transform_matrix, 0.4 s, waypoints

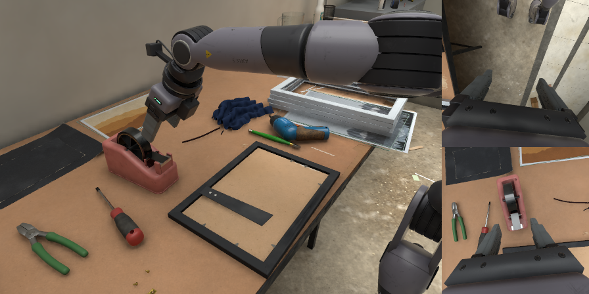R 382 -653 1011, 5 -51 -86, -100 -9 0, 62. L 403 -12 1084, 0 0 -100, 0 100 0, 94. Camera 725 -192 1335, -63 -54 -56, -65 76 -2
right matrix: 0.079 -0.996 0.050 0.382 -0.856 -0.093 -0.509 -0.653 0.511 -0.002 -0.859 1.011; gripper: 0.062
left matrix: -1.000 0.001 0.000 0.403 0.001 1.000 0.000 -0.012 0.000 0.000 -1.000 1.084; gripper: 0.094

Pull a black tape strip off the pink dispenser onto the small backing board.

right matrix: 0.105 -0.992 0.072 0.385 -0.847 -0.128 -0.516 -0.655 0.521 -0.007 -0.853 1.007
